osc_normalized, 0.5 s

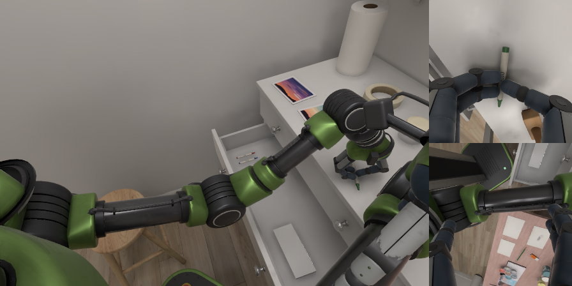R 255 -289 1091, -23 11 -97, 86 -44 -25, 126, tips 0 -75 146, 12 74 147, -12 74 147. L 568 -292 784, 0 0 -100, 30 -95 0, 0, tips 0 9 129, 12 -7 131, -12 -7 131. Camera 117 -207 1361, 53 42 -74, 48 -87 -15

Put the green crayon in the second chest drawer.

[0.000, 0.000, 0.000, 0.000, 0.000, 0.000, -1.00, 0.000, 0.000, 0.000, 0.000, 0.000, 0.000, 0.000, 0.000, 0.000, 0.002, -0.002, 0.160, 0.000, 0.000, 0.000, 1.00, 0.000, -0.013, -0.006, 0.000, 0.013, -0.006, 0.000, 0.013, -0.006]
